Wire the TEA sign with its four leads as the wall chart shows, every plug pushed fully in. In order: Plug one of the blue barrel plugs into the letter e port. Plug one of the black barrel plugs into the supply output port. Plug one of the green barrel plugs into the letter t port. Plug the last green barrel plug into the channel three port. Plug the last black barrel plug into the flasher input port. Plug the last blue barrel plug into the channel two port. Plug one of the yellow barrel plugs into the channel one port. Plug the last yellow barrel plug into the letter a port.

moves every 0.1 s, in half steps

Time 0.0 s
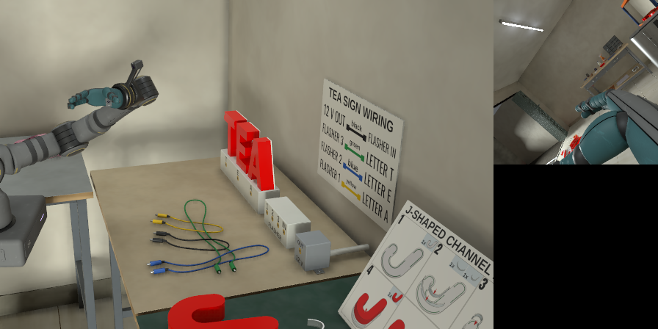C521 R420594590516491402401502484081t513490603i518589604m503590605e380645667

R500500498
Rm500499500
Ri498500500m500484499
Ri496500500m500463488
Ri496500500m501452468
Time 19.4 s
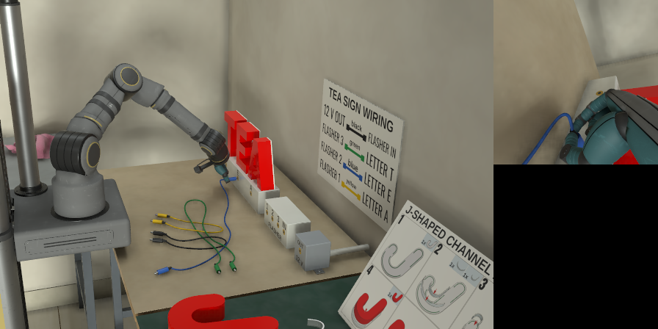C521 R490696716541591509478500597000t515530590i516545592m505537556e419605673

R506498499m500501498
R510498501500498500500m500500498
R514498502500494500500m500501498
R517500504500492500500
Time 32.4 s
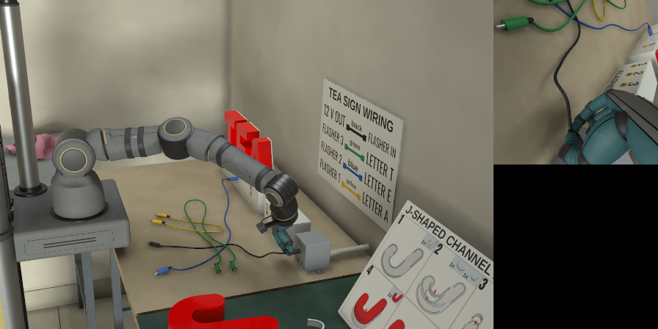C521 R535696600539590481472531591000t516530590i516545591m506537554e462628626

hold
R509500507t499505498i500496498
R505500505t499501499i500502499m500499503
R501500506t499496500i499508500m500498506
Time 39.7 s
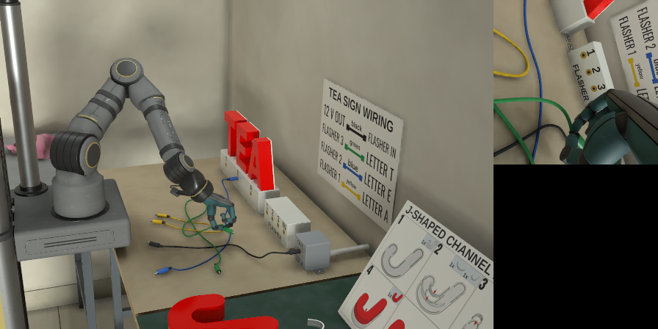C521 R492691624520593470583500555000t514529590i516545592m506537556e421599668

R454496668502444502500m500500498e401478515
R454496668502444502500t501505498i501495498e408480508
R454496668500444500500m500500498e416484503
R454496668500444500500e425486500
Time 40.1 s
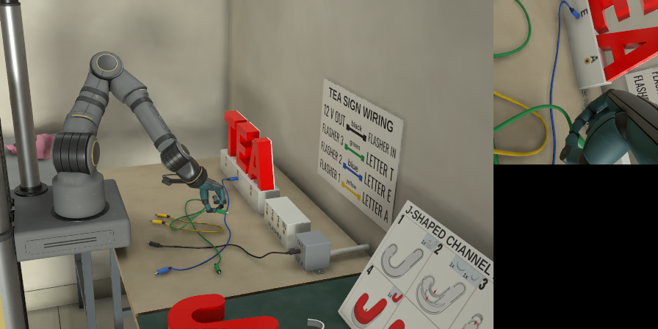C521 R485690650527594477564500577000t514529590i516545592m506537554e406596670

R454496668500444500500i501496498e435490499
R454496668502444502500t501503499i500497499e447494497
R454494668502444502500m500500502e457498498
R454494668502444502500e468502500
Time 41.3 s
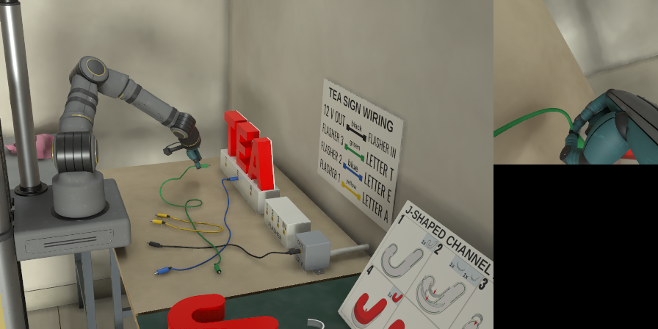C521 R466688727534594505483501598000t514529591i516545592m506537556e395602675

R493532626502460500500t501506497m500500498
R510542587502474500500m500500498
R519544552
R517532524502494500500
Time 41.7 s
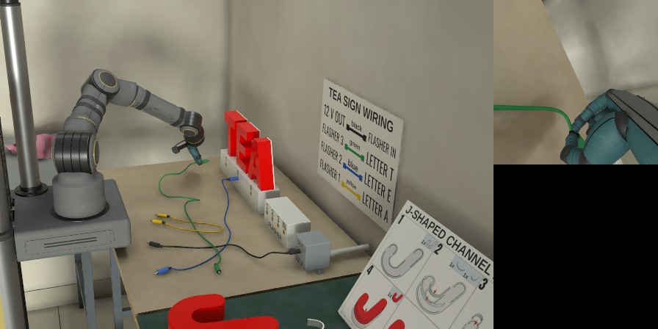C521 R465693744533594511466501594000t514530591i516545592m506537553e402612680

hold
Rt501504499i501496498
Rt501503499i501497498m499500501
Rm499500503
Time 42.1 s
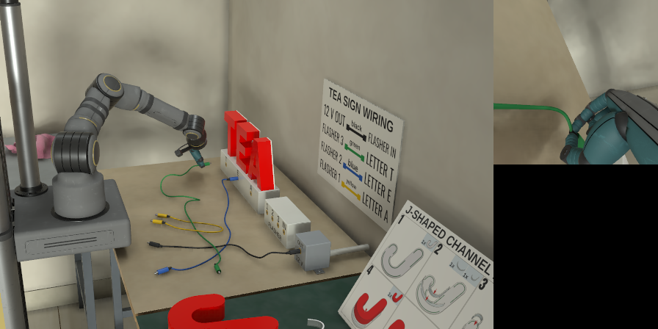C521 R466696745532594512465500594000t514530591i516545592m506537553e404614681

hold
R504498497
R512498496500506500500
R524498495500512500500
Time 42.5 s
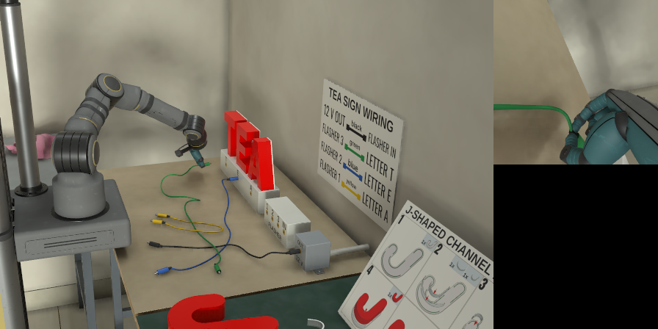C521 R467696745533594512465500594000t514530591i516545592m505537556e404614681

R535500493500520500500
R545500492502524498500
R550500493502526498500
R548498496502524498500
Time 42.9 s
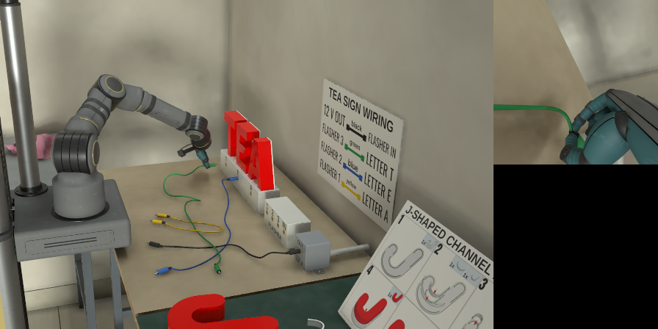C521 R472696745534594509474500597000t514530591i516545592m505537556e405615681

R542498498500518498500
R537498503
R529498504
R523500505
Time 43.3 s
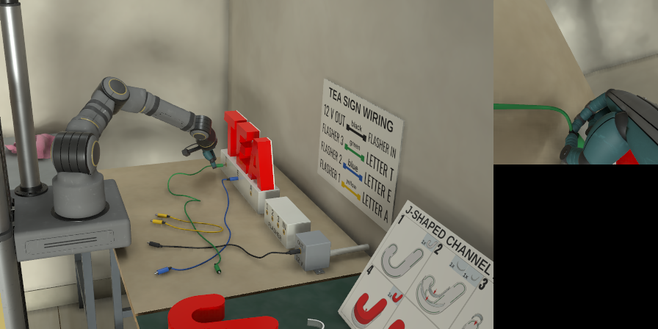C521 R478696744535593506483500599000t514530591i516545592m505537556e408617681

R521500503502496500500
R519498504502492500500
R520498501502488500500
R522500501500488500500t500505498i500496498
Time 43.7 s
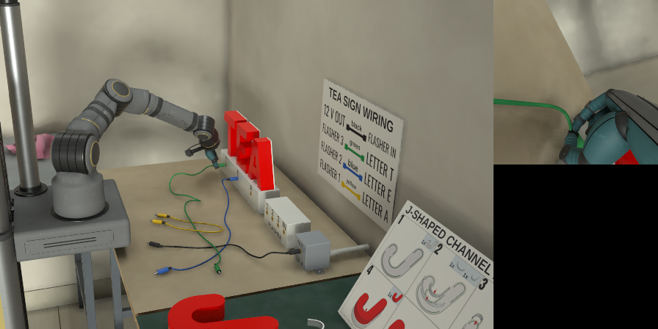C521 R480696745535593507481500598000t515529591i516545592m505537556e410619681

R522500501500488500500
R524500501500490500500t500506498i500495498m500500499
R518500500500492500500m500500498
hold
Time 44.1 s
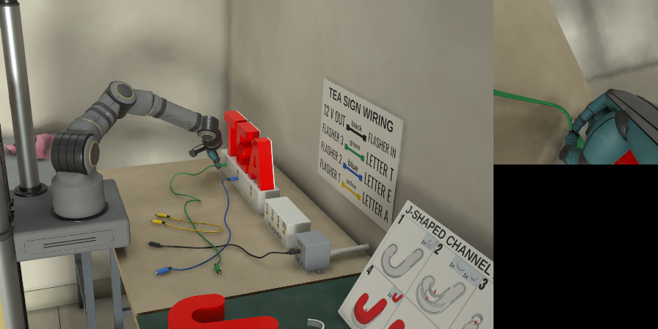C521 R481696746534594509475500597000t515529591i516544591m505537556e413620681

Rm500500498
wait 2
R514498498t500505498i501497499
R510498497t500501499i500502500m500500504
R506498497t500497500i499509501
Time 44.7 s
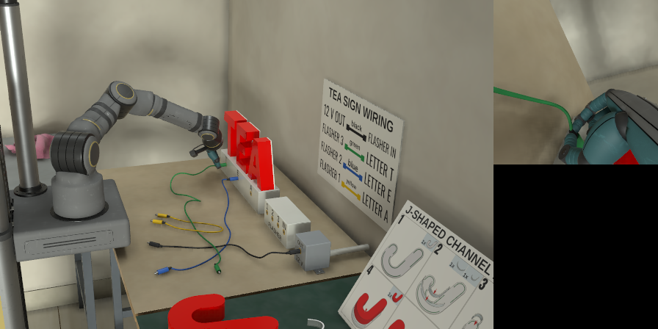C521 R481696746534593509473500596000t515529591i516544591m505537554e413620681

R501498496t499495501i498510501m500499508
R497496496t499494501i498511502
R492492497t500497500i498510502m500500504
R481480494i499503500m500500502e478488503
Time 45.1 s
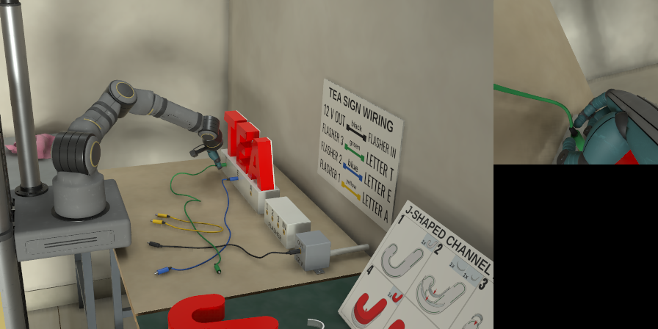C521 R481696745535593509474500596009t514524591i515556592m505536561e413619681

R475464491i500499500e469472498
R470446488e463458493
R468436486e460452489
R470440486
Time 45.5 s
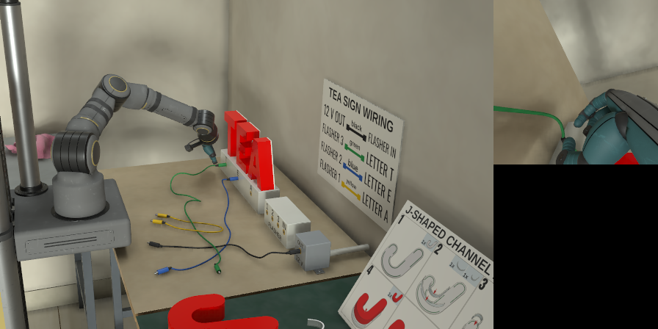C521 R477689744535593510474500596009t515524591i514555592m505536562e407614680

R476450489
R485468492
hold
R497492496
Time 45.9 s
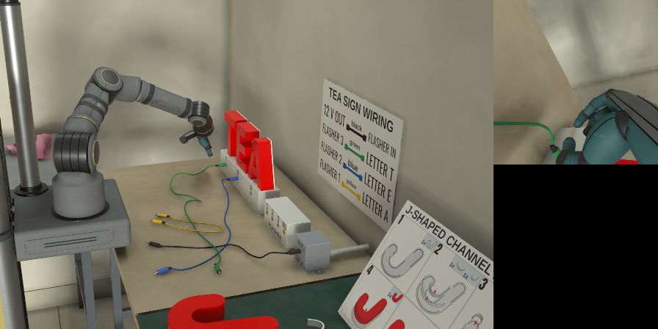C521 R474683743535593509474500596009t515524591i515555592m505536562e404609679

hold
hold
hold
hold
B493504502
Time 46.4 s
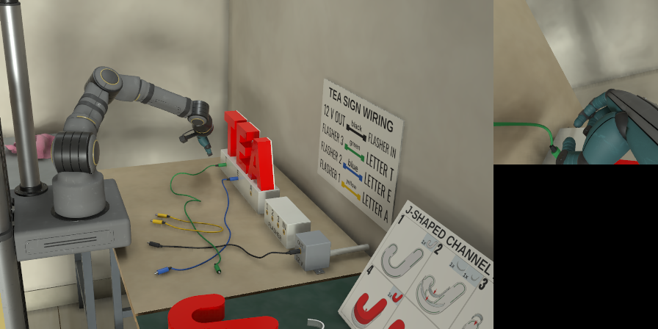C521 R474683743535593509474500596009t515524591i515555592m505536562e403609679

B484510504
B478514504
B483511503
hold
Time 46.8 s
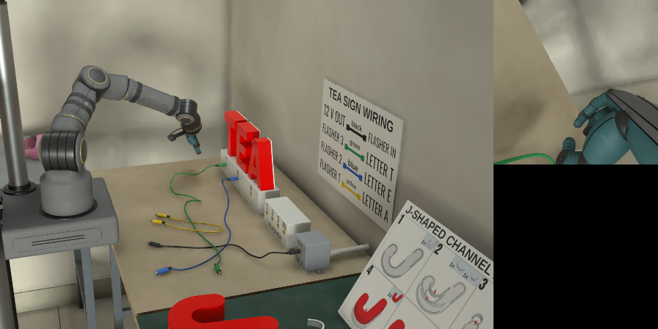C521 R464683746535593510473500596009t515524591i515555592m505536562e395609681

hold
hold
hold
hold
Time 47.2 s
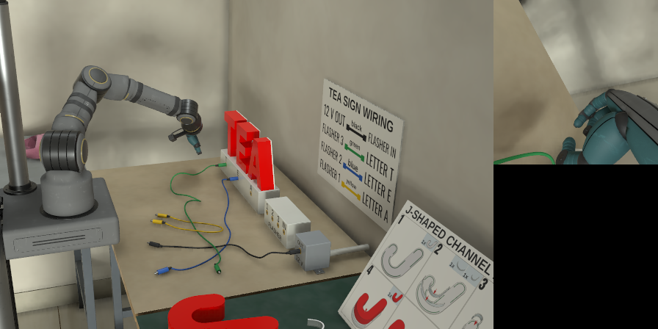C521 R464683745535593510473500596009t515524591i515555592m505536562e395609681

R505500475500506500500
R510500450500514500500
R517500413500524500500
R521500386500534502500
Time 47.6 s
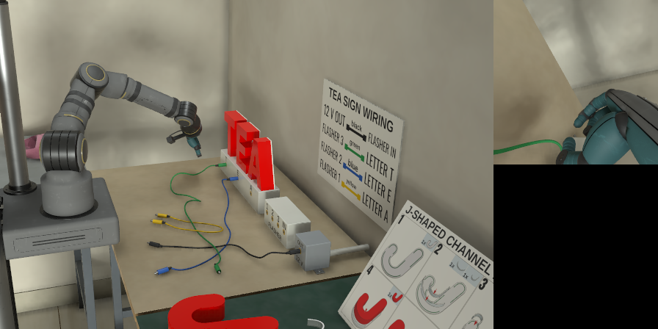C521 R465683740535593508478500597009t515524591i515555592m505536562e393606680

R526500361500540502500e474452473
R526502347500546502500e474454471
R527504339498548502500e478458471
R528504335498548502500e486462472
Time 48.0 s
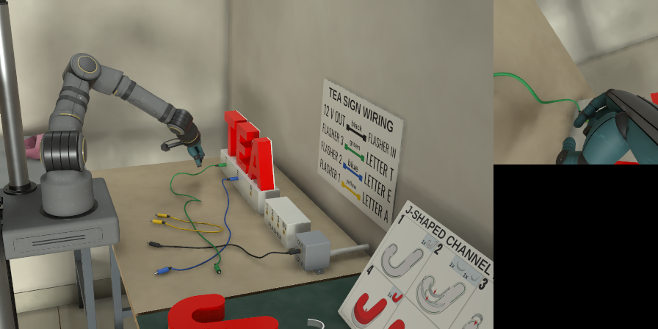C521 R469683716535594500503499600009t515524591i515555592m505536562e390599675

R528504333498548502500e492466473
R530502331498550502500e499470476
R530502331498550500500e506476481
R530502333500550500500e512480484
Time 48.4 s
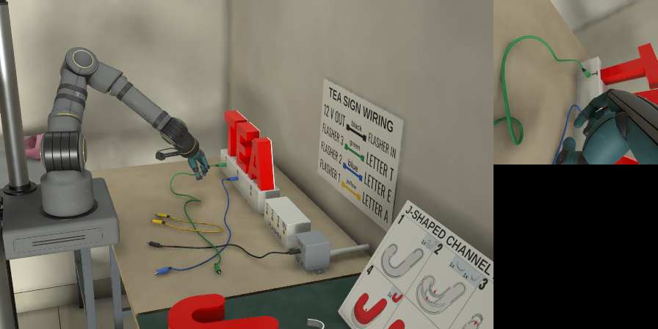C521 R473684693534594492524500597009t515524591i515555592m505536562e389594671

R530504333500550500500e521486489
R530504333500550502500e529492490
R530504333500550502500e537496493
R530502333500548502500e548500494
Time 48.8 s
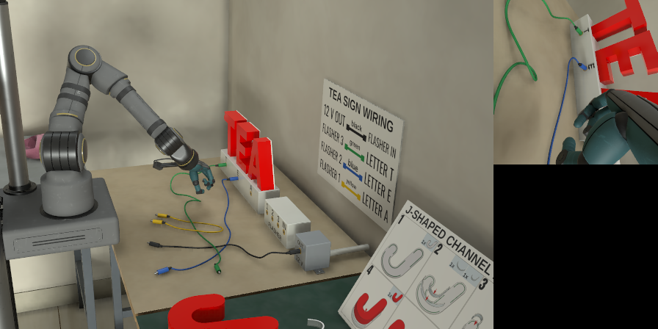C521 R477684665529594483551499586009t515524591i515555592m505536562e393593670

R530502335500548502500e558502494
R530502335500548502500e566506493
R530504335498550502500e575508490
R530504333498550500500e583512485
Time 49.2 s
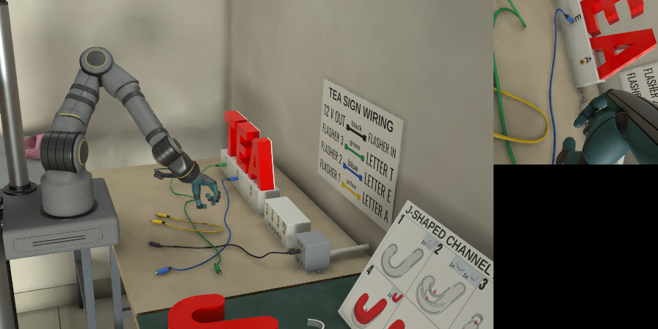C521 R482685640523594477571500570009t515524591i515555592m505536562e403593669

R530504333498550500500e590514478
R530504333500550500500e595518471
R530502333500548500500e596520463
R529506337500548500500e597524455
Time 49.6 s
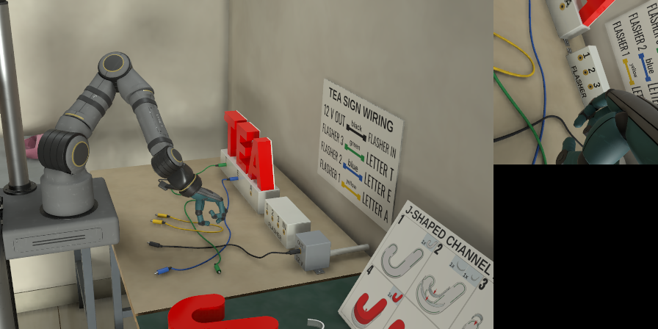C521 R485685618517595472585500553009t515524591i515555592m505536562e417595665

R525518351500542500500e593532455
R522532376500536500500e587540458
R515542415500526500500e569542471
R510544450e550538481
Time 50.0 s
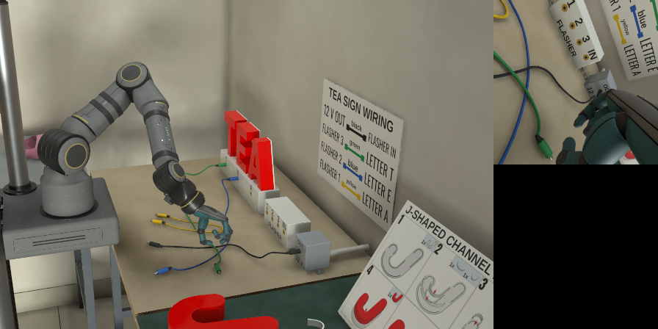C521 R488690596511595470594500533009t515524591i515555592m505536562e430601658

R503534477e529528492
hold
hold
hold
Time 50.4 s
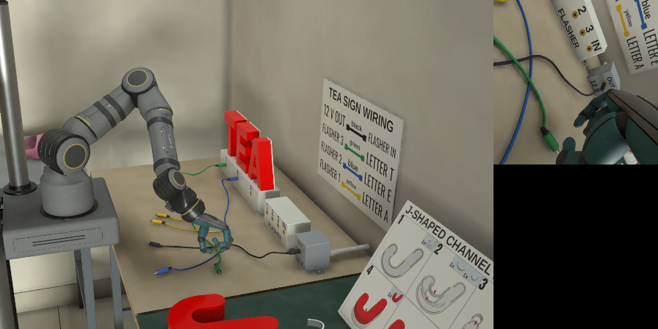C521 R489693595510595469595500531009t515524591i515555592m505536562e434604657

hold
R500514502498500500500
R501528506496502499500
R499548508
R499558508496502499500
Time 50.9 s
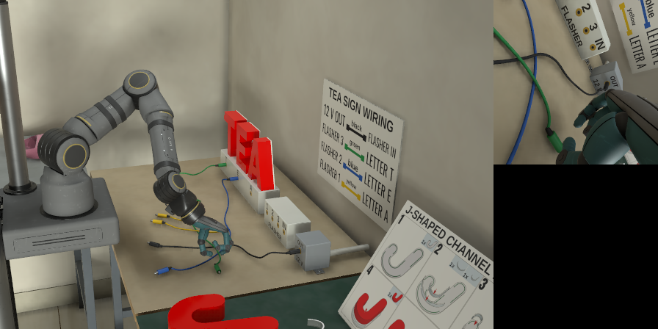C521 R489697595510594468595500531009t515524591i515555592m505536562e435606658

R499556506
R500546502
R500530500e511530507
hold
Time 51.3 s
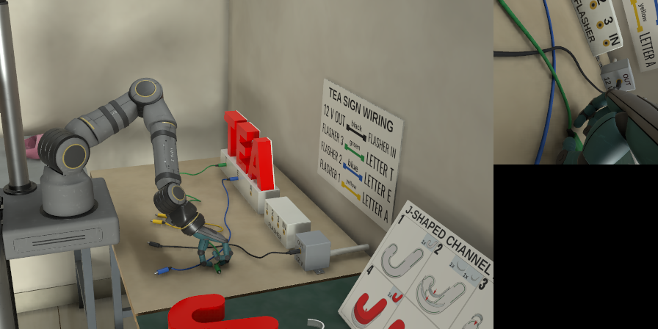C521 R488704596511594467595500530009t515524591i515555592m505536562e437612659

R500506500
Rt500502500i500497500
Rt500504500i501495500
hold
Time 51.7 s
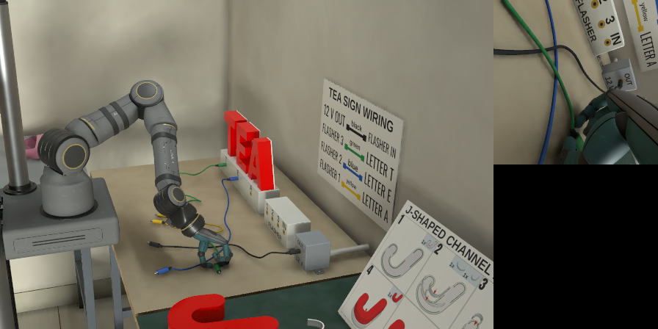C521 R489705596511594467595500530007t515525591i515553591m505536562e438613659

Rt500503500i501495500
Rt500502500i500495500
R500502500498500500500
Rt500502500i500496501
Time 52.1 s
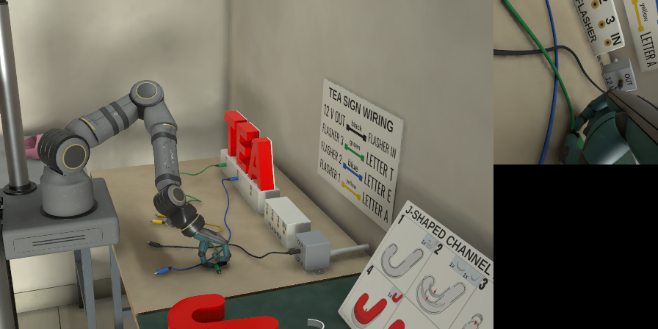C521 R489705596511594467595500530001t515528590i515548591m505536562e438613659

Rt500503500i500496500
R500502498t500498500i500496500
Ri500495500
Rt500501499i500499499
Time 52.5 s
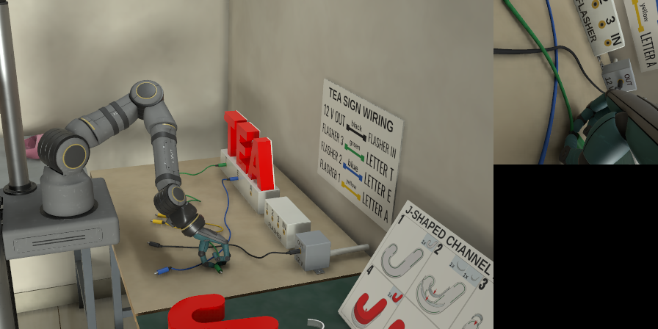C521 R489705596511593466595500530000t514528591i516546592m505536562e437613660

Rt501505498i501498498m500500499
Rt501508498i501497498m500500497
hold
Rm500500497
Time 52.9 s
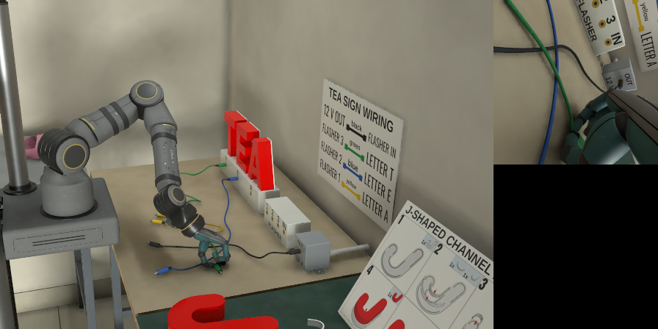C521 R489705596511593466595500530000t514530590i516545591m505536560e437613660

Rt501505498m500500497
hold
Rm500500497
hold
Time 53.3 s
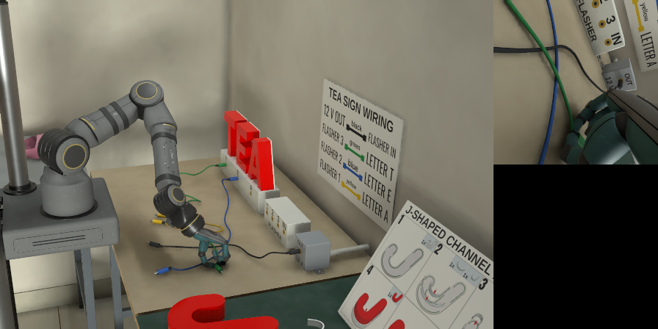C521 R489705596511593466595500530000t514530590i516545591m505536557e437613660

R500498500
R500478500m500500498
R503456504500496500500
R506430515500480500500t501503499i500497499m500501498
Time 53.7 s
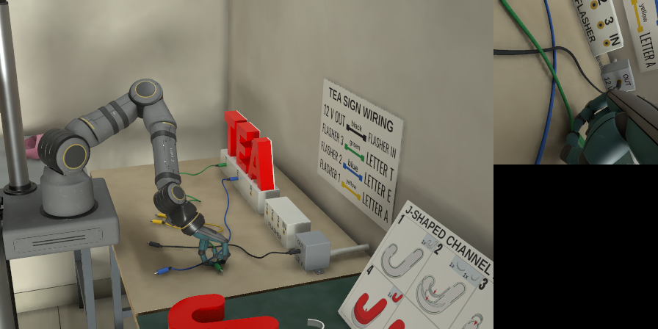C521 R489703596511593466595500531000t514530590i516545591m505536555e436611660

R512420529500462500500t501502499i500498499m500501500e471444492
R516430544500442502500m500501502e480456489
R519448554502430502500e494474485
R520470560502422502500t500504499i500497499m500500502e510490481
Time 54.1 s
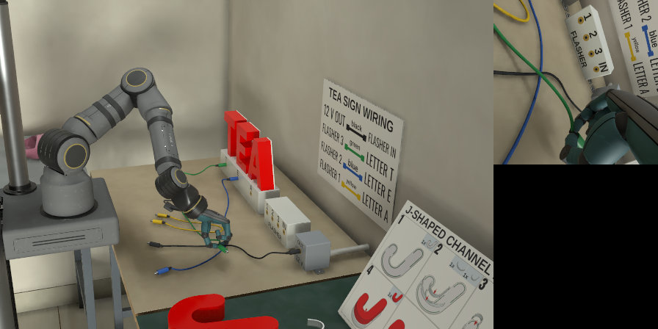C521 R491692601518593469585500552000t514529591i516545591m505537555e433604658

R522482562502418502500e517502480
R522490562502418500500t501505498i501496498m500500499e523510479
R523492564502416502500t501504498i501496498e526514480
R525492563502418500500e526516480
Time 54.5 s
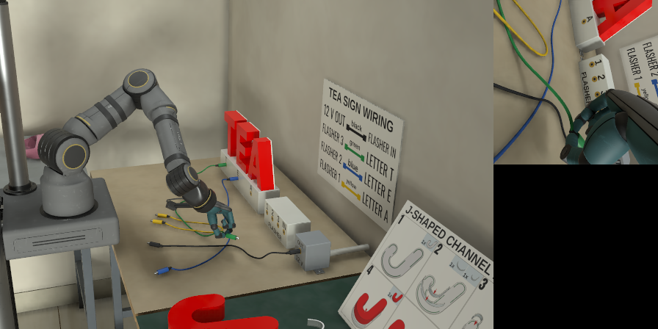C521 R495690611529594480556500583000t514530591i516545592m505537555e436605655

R525492563502418502500t501503499i500497499m500500501e526520482
R524494561500418500500
R526494561500418502500t501503498
R529498563500416502500t501504498i501496498
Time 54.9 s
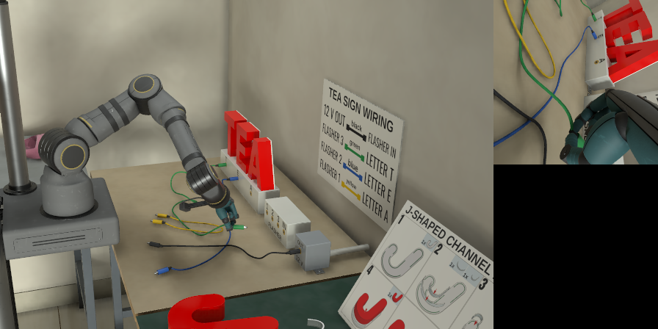C521 R499689621534594494516501599000t514530591i516546592m505537556e439608653

R533504562502418502500t501505498
R536516562502426502500i501495497m500500499
R542530557502436500500t501506497m500500498
R538538545502456500500
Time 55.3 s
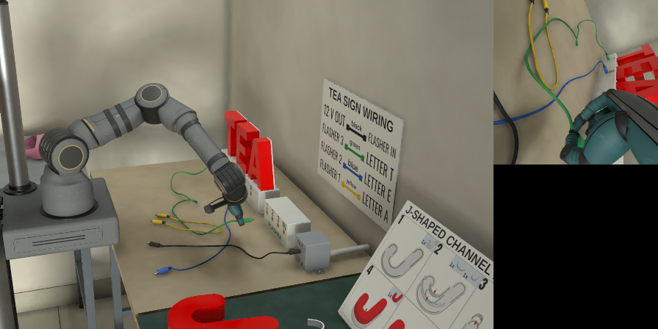C521 R504690631533594508476500597000t514530591i516545592m505537555e444614649

R534538530500474500500m500500498
R522528515
hold
Rt501504498
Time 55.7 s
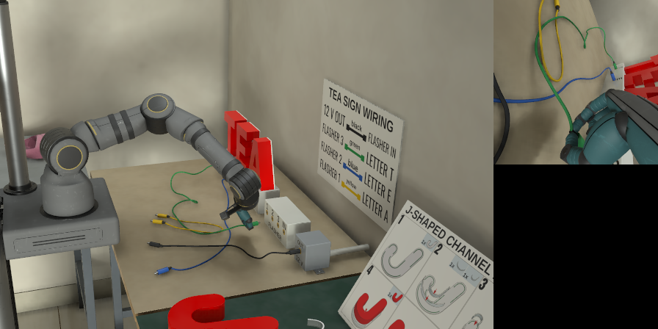C521 R508695635531594512465500594000t514530590i516545592m505537554e447619647

Rt501503499i501497499
Rm500500502
Ri500497499
Rm500500503
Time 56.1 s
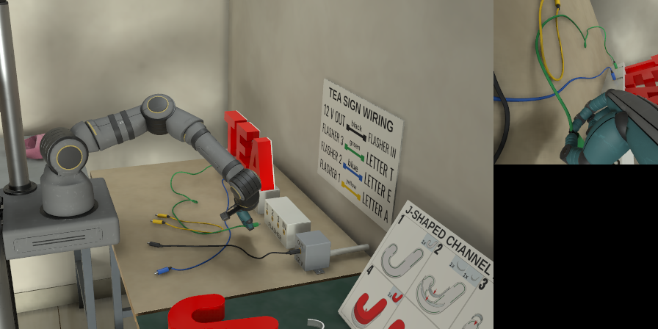C521 R508695635531594512465500594000t514530591i516545592m505537554e447619647

R512498498500506500500
R526500497500512500500
R542500494502520500500
R552502493502526500500
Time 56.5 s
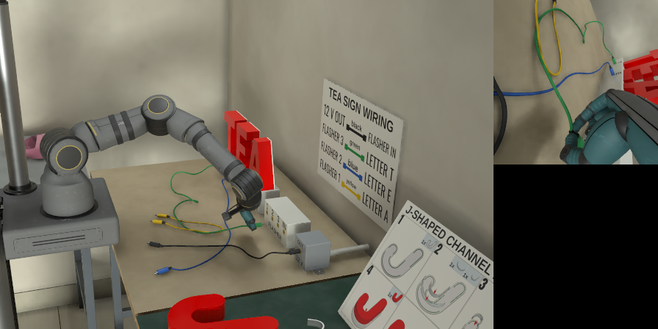C521 R510695635532594511468500595000t514530591i516545592m505537556e448620646

R554500495500524498500
R548500500500518498500
R541500503500512498500
R531500506
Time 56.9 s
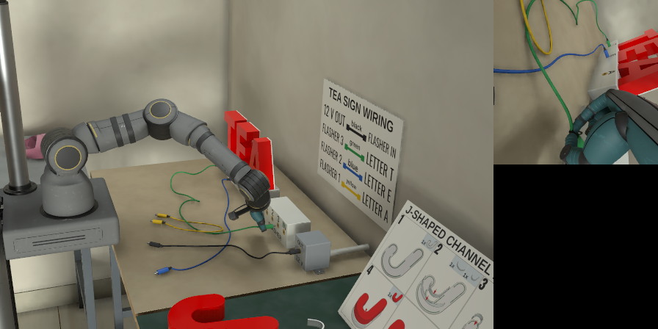C521 R519696634533594507479500598000t514530591i516545592m505537556e449622643

R523500507500500500500
R519500508500494500500
R517500508500490500500
R517500508500488500500t501504498i501496498
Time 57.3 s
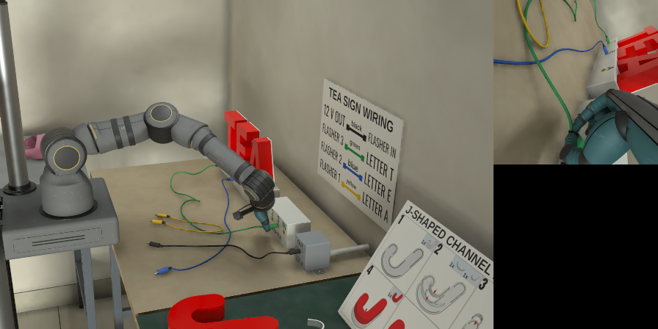C521 R521696635533594507479500598000t515530591i516545592m505537556e450623642

R519498508500490498500t501505498m500500499
R519500510500490498500i501496498
Rt500506498i500495498m500500498
Ri500495498m500500498
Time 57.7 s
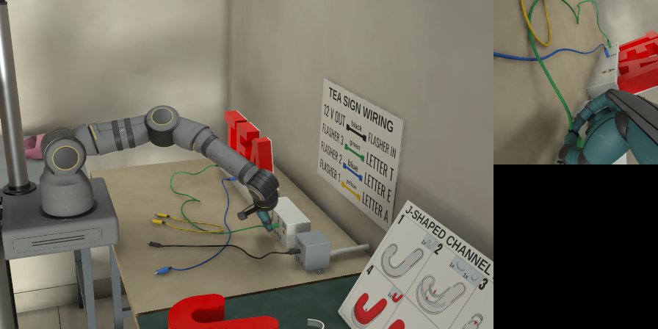C521 R522696635533594509474500597000t516530591i516545591m505537556e451625640

hold
Rm500501498
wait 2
R509498505i501497499
R507498505t500502499i500501500m500499503
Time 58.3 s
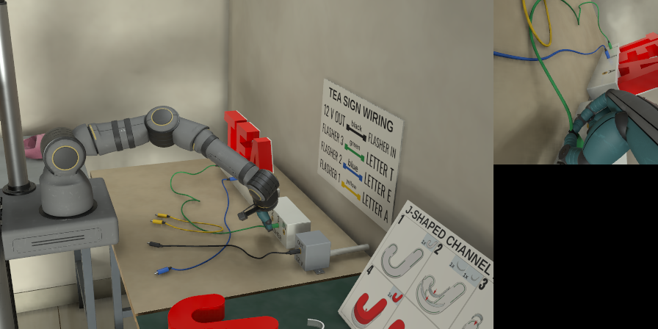C521 R522696636533594509473500596000t515529591i516544591m505538553e451625640

R503498504t499497500i499507501m500497505
R497500504t499495501i498510501m500499507e499500508
R492498503t499495500i498511501e497498510
R488494500500498502500t499496500i498509501m500501505e495494509
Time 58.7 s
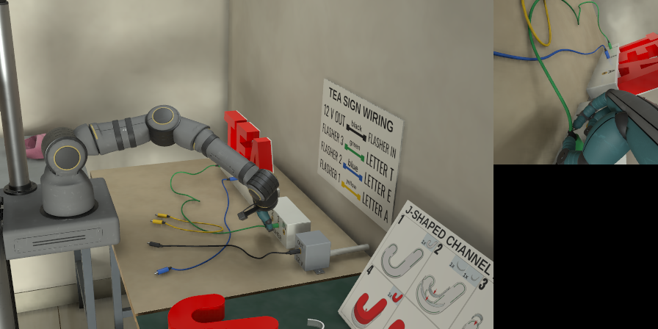C521 R522696636533594509473500596008t515524591i515554592m505537560e451625641

R479476495t499497499i499503500m500500502e492482513
R470456488500494500500t500499499m500500502e486468516
R449440483500480500500t500501500i500499500e482458519
R428432477500464500500e484456514
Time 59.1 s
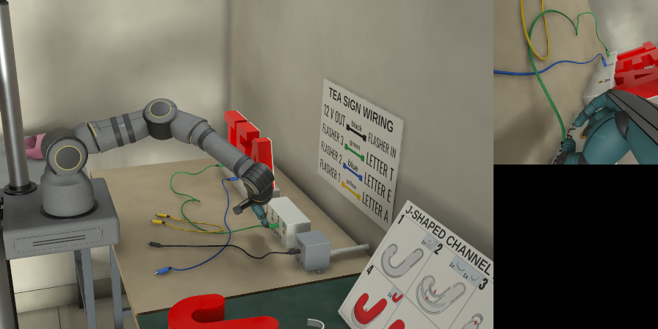C521 R517690635533594511468500595010t514523590i514556592m505537562e449621643

R416442475500444500500i500499500e487464508
R412460475500430502500e491466493
R416480477500420502500e495466478
R420492478500418502500e496460468
